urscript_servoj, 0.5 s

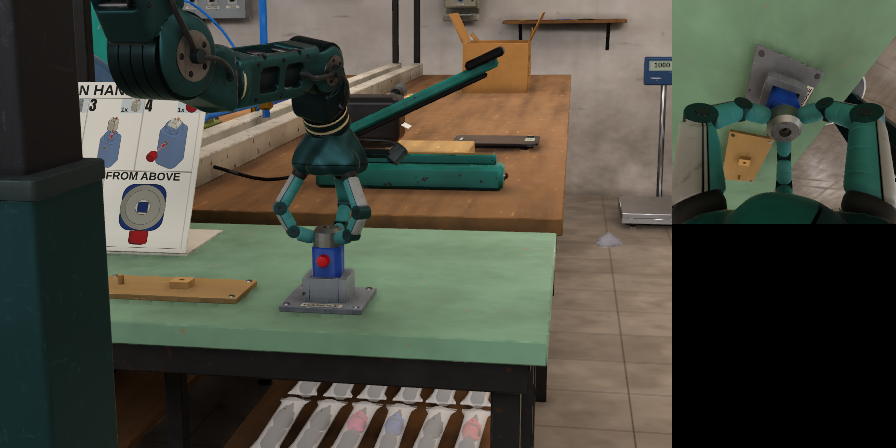R joints 19 17 75 9 -59 163, 506 -134 80, -9 1 -100, -99 8 9, 34, tips 0 -25 135, 22 12 135, -22 13 136. Torso joints 802. Base. Camera -843 -527 393, 94 27 -20, 27 -96 -2
servoj([0.3322, 0.3045, 1.3051, 0.1651, -1.0248, 2.8510])
rq_move(197)
set_thumb([0.000, -0.025, 0.135])
set_index([0.022, 0.012, 0.135])
set_middle([-0.022, 0.013, 0.136])
set_torso([0.802])
set_base([0.000, 0.000, 0.0000])

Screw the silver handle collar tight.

servoj([0.3318, 0.3055, 1.3028, 0.1596, -1.0224, 2.8614])
rq_move(193)
set_thumb([0.000, -0.027, 0.135])
set_index([0.023, 0.013, 0.136])
set_middle([-0.023, 0.013, 0.136])
set_base([0.000, 0.000, 0.0004])
